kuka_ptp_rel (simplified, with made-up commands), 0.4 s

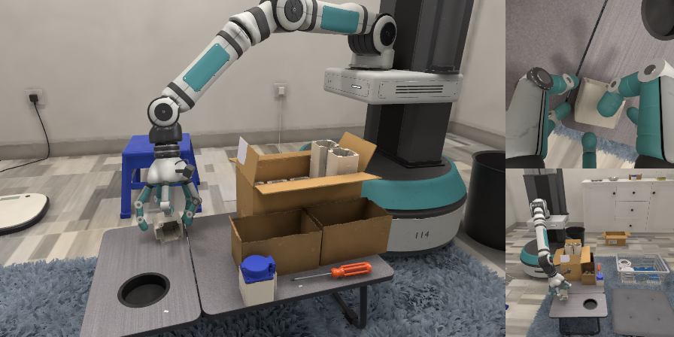R joints -20 76 55 23 47 29, 694 297 249, -1 32 -95, 90 -41 -15, 70, tips 0 -37 146, 26 -9 108, 38 53 147, -16 22 108, -35 -11 147. Torso joints 193. Camera 651 1009 648, -19 -91 -36, -98 21 0

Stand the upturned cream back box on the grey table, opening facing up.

PTP_REL {A1 -9.42, A2 4.30, A3 -9.74, A4 -32.64, A5 8.54, A6 29.95}
GRIP(69.8)
